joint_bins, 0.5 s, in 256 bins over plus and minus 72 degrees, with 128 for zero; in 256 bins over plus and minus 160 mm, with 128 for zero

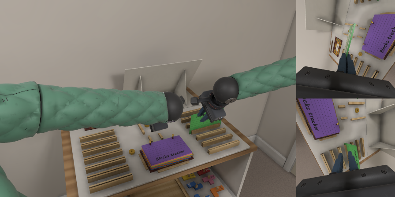R joints 125 41 -123 120 76 -62 -9, 756 -150 170, 51 0 -86, 86 0 51, 16. L joints 126 36 -120 123 58 -66 7, 765 85 223, 74 1 -67, -67 -1 -74, 3. Torso joints 530. Base. Camera 151 321 702, 80 -31 -52, -37 -93 -1

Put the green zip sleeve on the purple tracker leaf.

124 130 131 104 167 116 88 38 113 115 122 141 73 98 165 0 129 128 128 128
